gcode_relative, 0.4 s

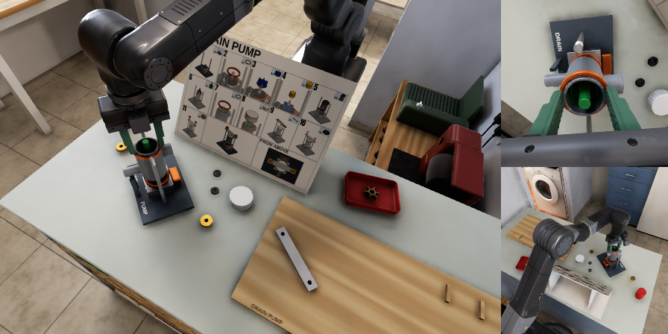R 699 -193 174, 0 0 -100, -80 60 0, 49. Base. Camera 962 153 646, -55 -22 -80, -48 88 9

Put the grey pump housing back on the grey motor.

G91 G1 X-0.4 Y-0.2 Z-7.9 A0.0 B0.0 C0.0 S39.1
